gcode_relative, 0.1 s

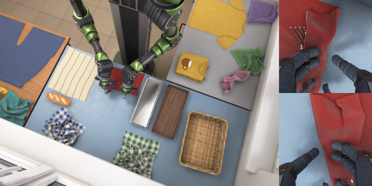R 341 4 25, 0 14 -99, -100 0 0, 23, tips 0 -21 145, 12 19 146, -12 18 146. L 330 112 34, 0 -14 -99, 98 20 -3, 23, tips 0 21 146, 12 -20 147, -12 -18 146. Base. Camera 583 305 1268, -22 -8 -97, -36 93 1

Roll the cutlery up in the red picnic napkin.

T1 G91 G1 X-1.6 Y0.2 Z-0.1 A0.0 B0.0 C0.0 S24.7
T2 G91 G1 X-1.4 Y0.1 Z-0.1 A0.0 B0.0 C0.0 S25.4
